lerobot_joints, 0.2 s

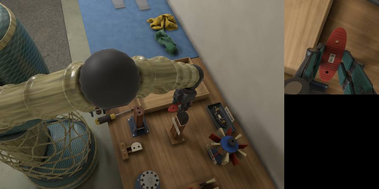R joints 126 8 32 94 137 47 24, 782 -28 107, 0 0 -100, 38 -92 0, 40. Torso joints 643. Base. Camera 549 -521 983, 5 53 -85, 100 -2 5
{"j1.pos": 125.6, "j2.pos": 8.3, "j3.pos": 31.7, "j4.pos": 93.8, "j5.pos": 136.7, "j6.pos": 46.7, "j7.pos": 23.9, "grip.pos": 36, "t1.pos": 643.1, "forward.pos": 0.0, "left.pos": 0.0, "turn_left.pos": 0.0}

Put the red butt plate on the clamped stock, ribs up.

{"j1.pos": 129.3, "j2.pos": 10.2, "j3.pos": 34.6, "j4.pos": 96.6, "j5.pos": 135.7, "j6.pos": 50.4, "j7.pos": 16.8, "grip.pos": 28, "t1.pos": 642.3, "forward.pos": 0.1, "left.pos": 0.0, "turn_left.pos": 0.0}
